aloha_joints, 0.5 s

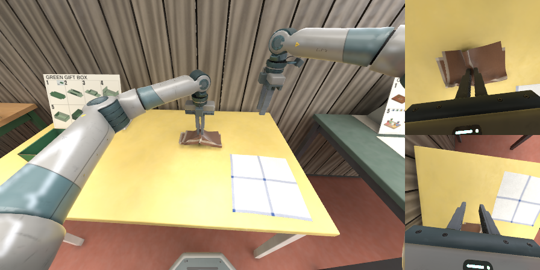R joints 117 36 -112 81 -68 88 -45, 682 -272 181, 0 0 -100, -100 8 0, 38. L joints 87 12 -81 77 85 -98 60, 676 9 54, 0 0 -100, -7 -100 0, 10. Torso joints 553. Base. Head 0 41. Camera 140 -1 506, 75 0 -66, 0 -100 0
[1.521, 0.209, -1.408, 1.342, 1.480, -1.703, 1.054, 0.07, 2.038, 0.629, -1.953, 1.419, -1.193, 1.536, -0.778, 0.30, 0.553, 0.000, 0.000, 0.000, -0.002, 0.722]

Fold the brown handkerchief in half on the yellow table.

[1.581, 0.195, -1.370, 1.312, 1.528, -1.770, 1.046, 0.04, 2.038, 0.629, -1.954, 1.419, -1.193, 1.536, -0.778, 0.30, 0.553, 0.000, 0.000, 0.000, -0.005, 0.722]
